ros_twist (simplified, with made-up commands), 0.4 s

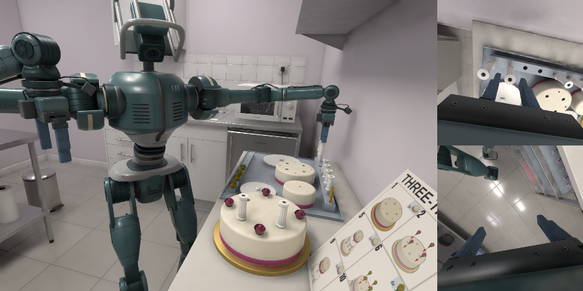R 302 -308 252, 0 0 -100, 96 29 0, 110. L 304 707 152, 1 0 -100, 64 -77 1, 40. Base. Camera 927 -282 438, -79 53 -30, 54 84 4

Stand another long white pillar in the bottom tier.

right_twist: {linear: {x: 0.000, y: 0.000, z: 0.000}, angular: {x: 0.00, y: 0.00, z: 0.00}}
right_gripper: {position: 0.110}
left_twist: {linear: {x: 0.000, y: -0.001, z: -0.054}, angular: {x: 0.00, y: 0.00, z: 0.00}}
left_gripper: {position: 0.040}
cmd_vel: {linear: {x: 0.000, y: 0.000}, angular: {z: 0.000}}
